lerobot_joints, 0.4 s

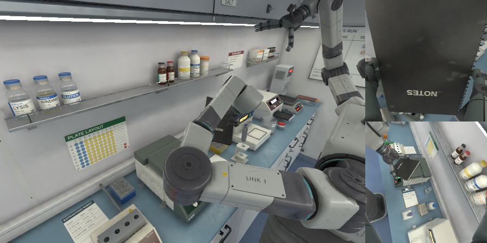R joints 122 59 -55 104 120 -92 73, 432 -223 761, 47 60 -64, 88 -28 38, 126, tips 0 -101 126, 12 102 129, -12 102 129. L joints 97 45 -74 121 -111 77 -63, 478 41 425, 64 -30 -71, -66 -69 -30, 126, tips 0 86 139, 12 -84 141, -12 -84 141. Torso joints 391. Camera 80 691 811, 62 -63 -47, -71 -70 1
{"right_j1.pos": 121.5, "right_j2.pos": 59.2, "right_j3.pos": -54.5, "right_j4.pos": 103.9, "right_j5.pos": 120.2, "right_j6.pos": -92.0, "right_j7.pos": 72.9, "right_grip.pos": 100, "right_thumb_x.pos": 0.0, "right_thumb_y.pos": -101.3, "right_thumb_z.pos": 125.8, "right_index_x.pos": 11.5, "right_index_y.pos": 102.2, "right_index_z.pos": 128.7, "right_middle_x.pos": -11.5, "right_middle_y.pos": 102.2, "right_middle_z.pos": 128.7, "left_j1.pos": 97.0, "left_j2.pos": 45.0, "left_j3.pos": -73.5, "left_j4.pos": 121.0, "left_j5.pos": -110.9, "left_j6.pos": 77.3, "left_j7.pos": -62.6, "left_grip.pos": 100, "left_thumb_x.pos": 0.0, "left_thumb_y.pos": 85.6, "left_thumb_z.pos": 139.4, "left_index_x.pos": 11.5, "left_index_y.pos": -83.6, "left_index_z.pos": 140.7, "left_middle_x.pos": -11.5, "left_middle_y.pos": -83.6, "left_middle_z.pos": 140.7, "t1.pos": 391.3}

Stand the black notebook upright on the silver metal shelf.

{"right_j1.pos": 121.5, "right_j2.pos": 59.2, "right_j3.pos": -54.5, "right_j4.pos": 104.0, "right_j5.pos": 120.2, "right_j6.pos": -92.0, "right_j7.pos": 72.9, "right_grip.pos": 100, "right_thumb_x.pos": 0.0, "right_thumb_y.pos": -101.8, "right_thumb_z.pos": 125.3, "right_index_x.pos": 11.5, "right_index_y.pos": 102.5, "right_index_z.pos": 128.4, "right_middle_x.pos": -11.5, "right_middle_y.pos": 102.5, "right_middle_z.pos": 128.4, "left_j1.pos": 99.1, "left_j2.pos": 50.7, "left_j3.pos": -68.3, "left_j4.pos": 119.4, "left_j5.pos": -115.1, "left_j6.pos": 75.2, "left_j7.pos": -57.1, "left_grip.pos": 100, "left_thumb_x.pos": 0.0, "left_thumb_y.pos": 69.9, "left_thumb_z.pos": 146.6, "left_index_x.pos": 11.5, "left_index_y.pos": -70.0, "left_index_z.pos": 146.4, "left_middle_x.pos": -11.5, "left_middle_y.pos": -69.9, "left_middle_z.pos": 146.4, "t1.pos": 391.3}
